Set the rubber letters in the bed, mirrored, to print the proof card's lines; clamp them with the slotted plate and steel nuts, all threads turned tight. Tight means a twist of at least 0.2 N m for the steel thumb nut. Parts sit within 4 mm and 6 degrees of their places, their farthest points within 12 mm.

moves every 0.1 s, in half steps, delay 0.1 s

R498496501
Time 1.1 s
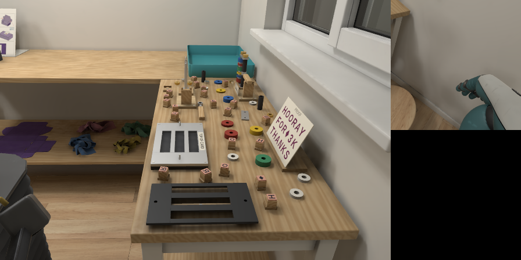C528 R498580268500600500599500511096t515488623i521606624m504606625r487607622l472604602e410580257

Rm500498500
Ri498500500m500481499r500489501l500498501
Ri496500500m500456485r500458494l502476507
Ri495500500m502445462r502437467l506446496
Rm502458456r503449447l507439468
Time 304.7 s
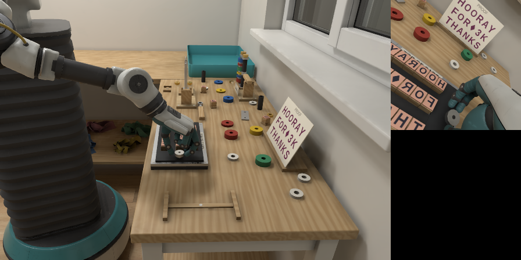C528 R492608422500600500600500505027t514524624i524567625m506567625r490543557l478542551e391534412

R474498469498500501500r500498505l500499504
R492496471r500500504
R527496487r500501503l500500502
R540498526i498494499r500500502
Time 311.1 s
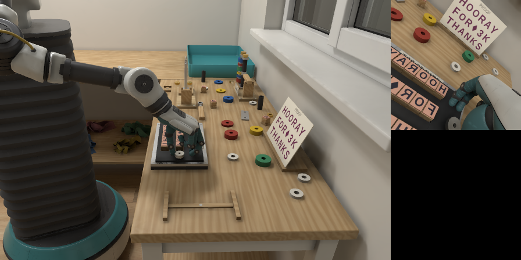C528 R494608425500600499600500505034t513520625i524569625m506569625r490540566l479539560e392538416

R472498438t500502500
R507498433
R537502465m499493498
R542502519m500498499
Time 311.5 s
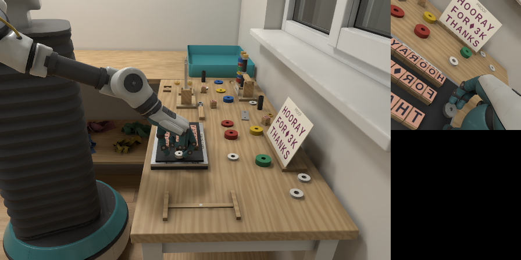C528 R490607418500600499600500505032t515525625i525573626m506571626r490540566l479539560e390529409

R528496569
R510494567m500501500
R504494543t507505499
Rt504507499
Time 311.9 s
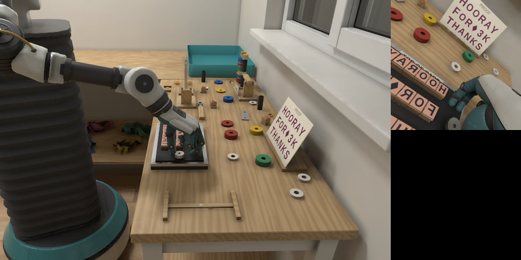C528 R495608425499600499600501505035t512519625i524569625m506569625r490540566l479539560e393539417

Rt501502499
hold
Rt499499500
hold
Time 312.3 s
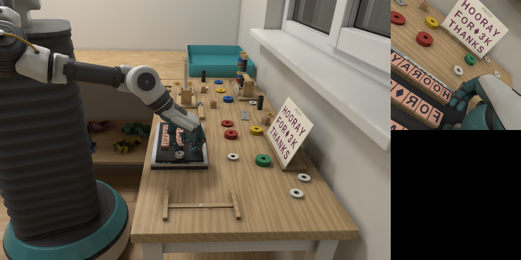C528 R496608427500600499600501505029t516525624i524569625m506570625r490540566l479539560e393540418

hold
hold
R473496498
R450496492
R453498461
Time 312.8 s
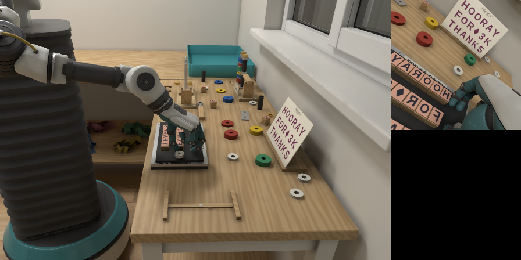C528 R494608427500600499600500505030t515524624i524569625m506570625r490540566l479539560e392539416

R479496436
R517500442m499495499
R542502479m499494499
R539502536m500498500
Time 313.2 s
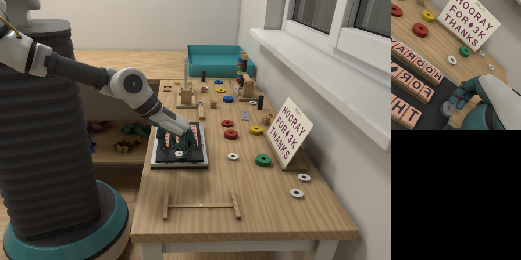C528 R490607417500600499600500505032t515524624i525572626m506570625r490540566l479539560e391530409

R517496572m500500501
R478496560m500501500
R456494523t506507500
R458496467t502503500
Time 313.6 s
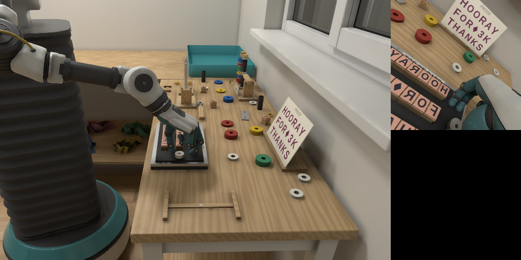C528 R493608426500600499600500505032t513522624i524569625m506569626r490540566l479539560e392538416

R482496434
R517500440
R540504476m500495499
R540504535m500499500
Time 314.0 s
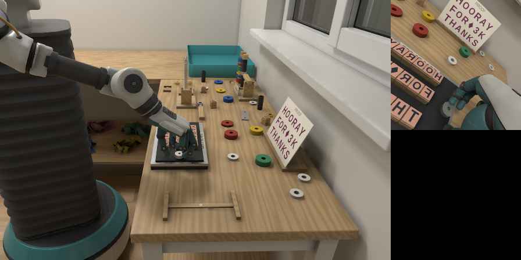C528 R490607418500600499600500505031t515525624i525570625m506570625r490540566l479539560e391530409

R519496572
R480494561
R455492524
R456496466
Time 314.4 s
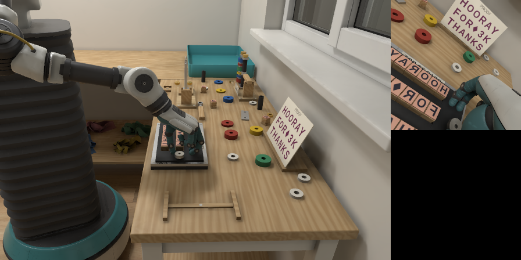C528 R494608426500600499600500505033t513522625i524569625m506569625r490540566l479539560e392538416

R482496434
R517500440
R540504476m500496500
R538506534m500499500
